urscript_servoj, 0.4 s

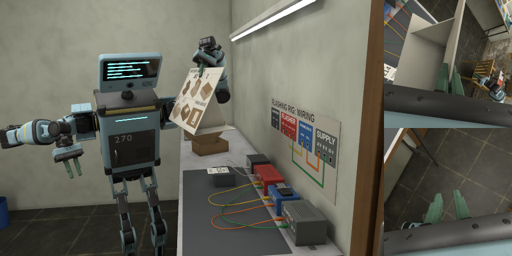R joints 99 77 -70 131 -102 73 35, 448 -302 229, 46 19 -87, 36 -93 -1, 23. L joints 137 57 -50 94 -72 106 58, 422 310 597, 54 -43 -72, -4 -87 49, 3. Torso joints 455. Base. Camera 1631 -221 647, -91 35 -23, 37 93 -6
servoj([1.7298, 1.3412, -1.2144, 2.2935, -1.7826, 1.2784, 0.6028]) # right
rq_move(202) # right
servoj([2.3930, 1.0018, -0.8666, 1.6399, -1.2570, 1.8471, 1.0043]) # left
rq_move(249) # left
set_torso([0.455])
set_base([0.000, 0.000, 0.0000])

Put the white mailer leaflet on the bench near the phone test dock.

servoj([1.7303, 1.3409, -1.2142, 2.2943, -1.7829, 1.2790, 0.6038]) # right
servoj([2.2804, 1.0364, -0.8715, 1.6590, -1.2785, 1.7608, 0.9147]) # left
rq_move(254) # left
